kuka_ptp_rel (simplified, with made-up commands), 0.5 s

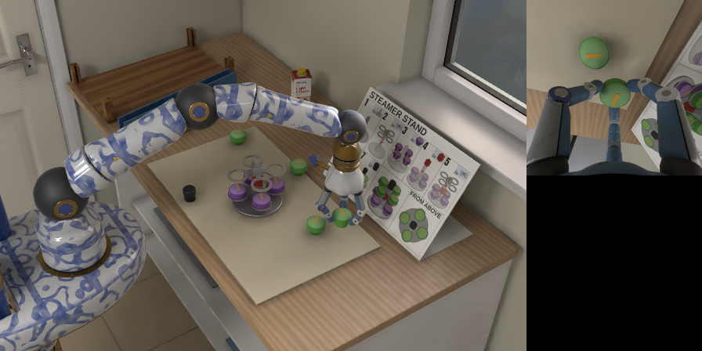R joints 13 58 -24 54 21 72 -16, 626 -246 74, 0 0 -100, 96 -28 0, 41, tips 0 -27 146, 25 15 146, -25 15 146. Torso joints 508. Camera -224 -1160 1192, 44 64 -63, 82 -57 0

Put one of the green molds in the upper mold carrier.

PTP_REL {A1 -11.78, A2 -17.48, A3 -3.53, A4 23.45, A5 -2.23, A6 -5.30, A7 10.99}
GRIP(25.9)
SET_thumb({thumb_x 0.0, thumb_y 1.9, thumb_z -0.5})
SET_index({index_x -2.4, index_y -1.4, index_z -1.3})
SET_middle({middle_x 1.8, middle_y -1.1, middle_z -0.6})
